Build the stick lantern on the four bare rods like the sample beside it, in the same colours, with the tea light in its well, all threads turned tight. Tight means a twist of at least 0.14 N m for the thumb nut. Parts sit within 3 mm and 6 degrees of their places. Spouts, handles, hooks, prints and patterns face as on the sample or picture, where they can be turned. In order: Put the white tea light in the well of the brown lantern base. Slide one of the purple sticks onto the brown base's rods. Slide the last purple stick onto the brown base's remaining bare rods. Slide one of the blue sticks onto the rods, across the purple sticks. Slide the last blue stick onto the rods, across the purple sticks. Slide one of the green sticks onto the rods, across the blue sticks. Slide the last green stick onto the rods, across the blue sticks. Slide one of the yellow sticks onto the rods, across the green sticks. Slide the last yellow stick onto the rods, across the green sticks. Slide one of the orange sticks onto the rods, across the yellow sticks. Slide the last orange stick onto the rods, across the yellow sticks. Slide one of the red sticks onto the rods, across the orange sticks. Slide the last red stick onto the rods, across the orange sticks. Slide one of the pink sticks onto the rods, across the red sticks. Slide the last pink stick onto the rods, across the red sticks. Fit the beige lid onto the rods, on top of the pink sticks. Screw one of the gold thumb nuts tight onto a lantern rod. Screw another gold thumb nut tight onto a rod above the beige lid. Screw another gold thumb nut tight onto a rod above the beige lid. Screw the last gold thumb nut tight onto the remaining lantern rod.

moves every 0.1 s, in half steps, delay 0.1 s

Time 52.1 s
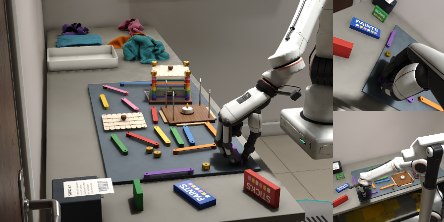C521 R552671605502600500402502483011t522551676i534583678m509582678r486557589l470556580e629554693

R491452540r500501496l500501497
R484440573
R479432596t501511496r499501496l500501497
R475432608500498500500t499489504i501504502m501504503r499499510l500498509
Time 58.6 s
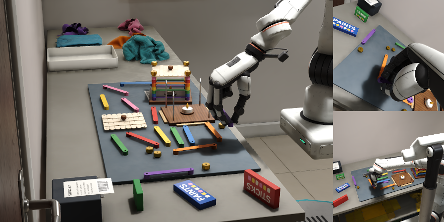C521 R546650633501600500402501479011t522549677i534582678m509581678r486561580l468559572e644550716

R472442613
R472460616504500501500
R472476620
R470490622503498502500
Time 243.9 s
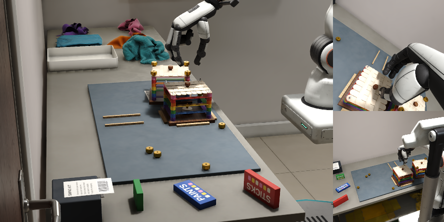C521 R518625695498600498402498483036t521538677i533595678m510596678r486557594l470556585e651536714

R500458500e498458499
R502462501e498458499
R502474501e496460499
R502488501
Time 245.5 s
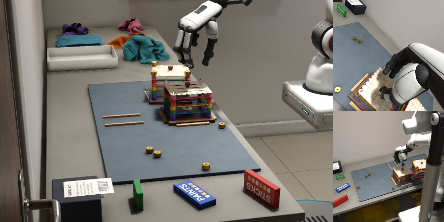C521 R526627687498600500412499453038t521537677i534596678m509597678r486557594l470556585e650524714

R541560461500456497500
R543564457500454497500
R545574456498452499500
R545584459498452499500
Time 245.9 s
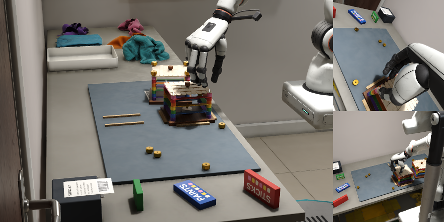C521 R535640678499600501432500427038t521537677i534596678m509597678r486557594l470556585e643524714

R542592463498456499500
R534592468498464499500
R525574479497476498500
R515548489498486499500
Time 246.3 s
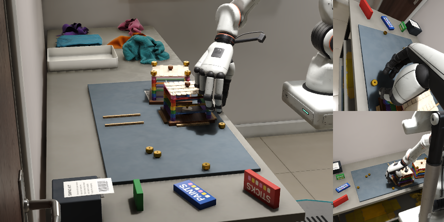C521 R543659670499600501458501409038t521537677i534596678m509597678r486557594l470556585e628524712

R507522498
R503506500
hold
hold
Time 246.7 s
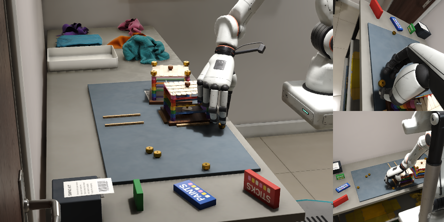C521 R545666668500600501464501407038t521537677i534596678m509597678r486557594l470556585e622526711

R502514501498500499500t500506500i500494500m500495500
R502528501
R500528500i500494500m500495500
R500518500t500505500i500494500m500495500
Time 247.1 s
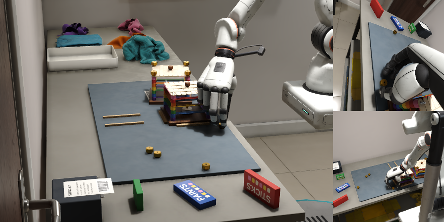C521 R545669668500600500464500407030t521541677i534592678m509593678r486557594l470556585e619526711

R502508501t500504500i500494500m500495500
Rt500504500i500494500m500495500
Rt500505500i500494500m500495500
Rt500505500i500494500m500495500
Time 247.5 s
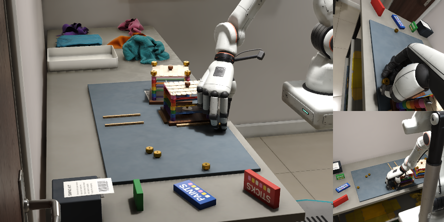C521 R545671668500600500464500407019t521546677i534585678m508587678r486557594l470556585e617527710

R500494500t500500499i500499500m500495500
R502486501t501502499i500497499m500499500
R500466503t501510497i499494498m500498498r500501499l500500499
R497444508499496502500t502517496i498491497m500496497r500500496l501500496
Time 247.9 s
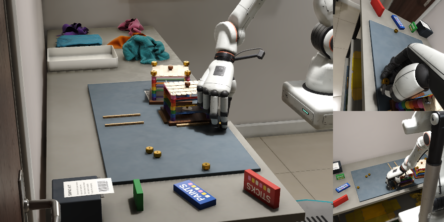C521 R545670668500600500464500407015t521546677i534582679m508583678r486557594l470556585e618527710

R491416523500488500500t502517495m500494497
R485396541500482500500t503517495i498490496m500493497r500500496l501501496
R479390559501474498500t503518495i498489496m500492497r500500496l501501496
R474404573501466496500t503518494i498488496r500500496
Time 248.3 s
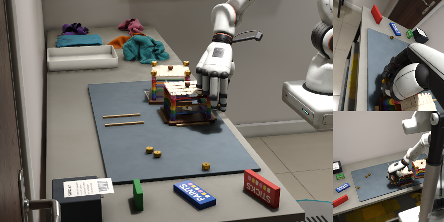C521 R543653673499600500471499404011t520550676i534582679m509583677r486557590l470556581e629524713

R464436593501456496500r500501496l500501497
R457466610502448497500i497489496r499501496l500501497
R456488619502442497500
R456496619502442497500r499501496l500501497
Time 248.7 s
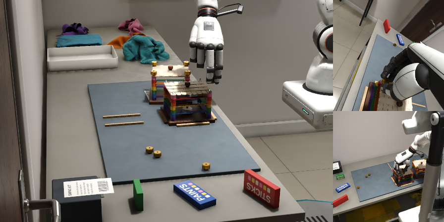C521 R537638691498600499502499400011t520550676i535581678m509583678r486557585l470557576e622526716

R464502597502454497500
R474502566504470495500
R488502533504484498500t504518494r500502498l500501498
hold
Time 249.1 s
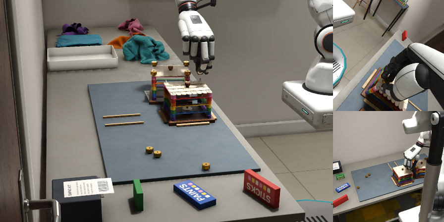C521 R529638712500600499536499407011t520550676i534581678m509583678r486558581l469558574e605532722

Rt504516496i498490497m499493497r500502499
Rt504513496i498491497m499494497r499502499
R502500501501500498500
R503510502t503513496m500495498
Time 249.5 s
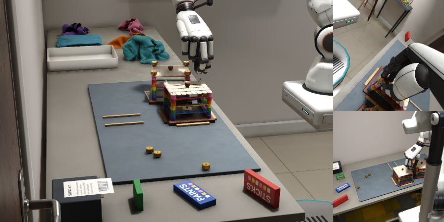C521 R529638713500600500538500407011t521550676i534581679m508583677r486560580l469559572e604532722

R506522502
R504520501
R502512501502498501500
R502506501t503514496
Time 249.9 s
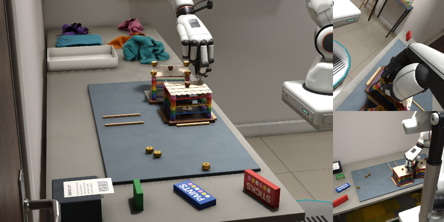C521 R529642713501600500538500407011t521549676i534581679m508583677r485561579l469559572e603533722

R503506500500500500500
R503506500
R502508501
R502508501
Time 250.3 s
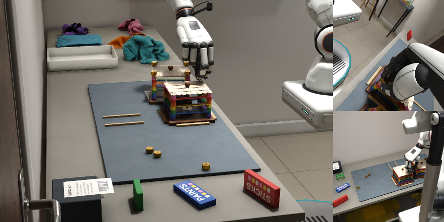C521 R529643713501600501538500408011t521549676i534581679m508583677r485561579l469559572e602533722

R502506501
R502502501
Rt503516495i498490496m500494497
Rt503517495i498489496m500493497
Rt504519494i497488496
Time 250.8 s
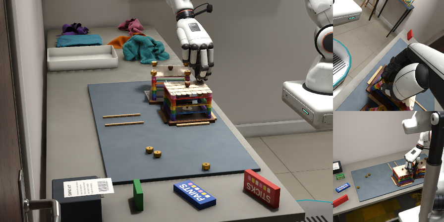C521 R529645714501600500538500408011t521549676i534581678m509583677r485561579l469559572e601534723

R502500501500508500500m500492497
R503500500500546500500t504520494
R503500500502588501500
R503500500500610503500
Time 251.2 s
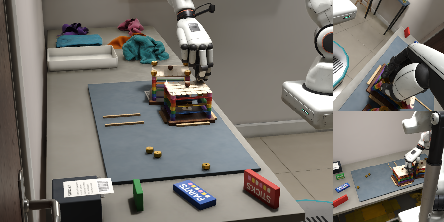C521 R529645713501600501525500403011t521549676i534581678m509582677r485561579l469559572e604532723

R503500500499612504500
R504500501499608504500
R503500500500600503500
R503500500500588503500
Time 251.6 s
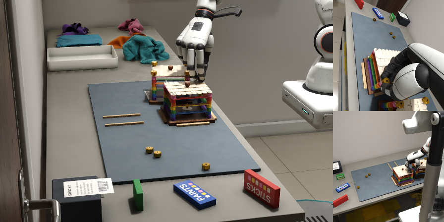C521 R529645713502600500448501415011t521549677i534581678m509582677r485561579l469559572e625525719

R503500500502576504500
R503500500502564504500
R503500500502552501500
R503500500502544501500
